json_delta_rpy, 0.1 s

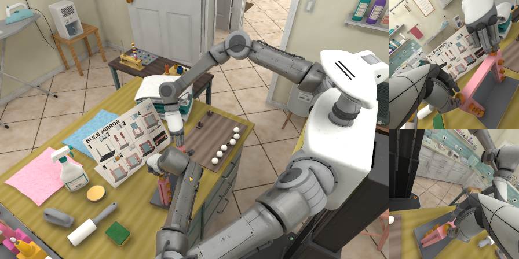R 598 52 256, 1 1 -100, -66 75 0, 14, tips 16 36 135, 26 66 135, 7 65 135, -11 44 71. L 565 237 254, -2 0 -100, -98 22 1, 13, tips 16 -36 134, 26 -65 135, 7 -65 136, -11 -43 71. Base. Camera 157 669 1120, 35 -60 -72, -87 -50 -1

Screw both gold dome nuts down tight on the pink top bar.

{"right": {"position": {"x": 0.6, "y": 0.1, "z": -3.0}, "rotation": {"roll": -0.1, "pitch": 0.3, "yaw": 6.5}}, "left": {"position": {"x": 0.2, "y": -0.5, "z": -2.5}, "rotation": {"roll": -0.3, "pitch": -0.2, "yaw": 6.9}}}
